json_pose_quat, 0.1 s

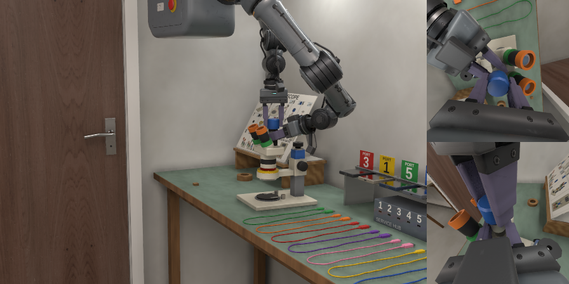R 312 -24 244, -35 86 -37, 93 38 1, 32. L 309 -19 291, 1 0 -100, -86 52 -1, 43. Base. Camera -783 -1559 528, 48 86 -16, 88 -48 0
{"right": {"position": [0.312, -0.024, 0.244], "rotation": [0.462, -0.461, -0.689, -0.315], "gripper": 0.032}, "left": {"position": [0.309, -0.019, 0.291], "rotation": [0.006, -0.491, 0.871, -0.003], "gripper": 0.043}, "base": [0.000, 0.000, 0.000]}

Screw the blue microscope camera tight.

{"right": {"position": [0.313, -0.024, 0.244], "rotation": [0.462, -0.463, -0.688, -0.315], "gripper": 0.000}, "left": {"position": [0.309, -0.018, 0.292], "rotation": [0.003, -0.325, 0.946, 0.000], "gripper": 0.033}}
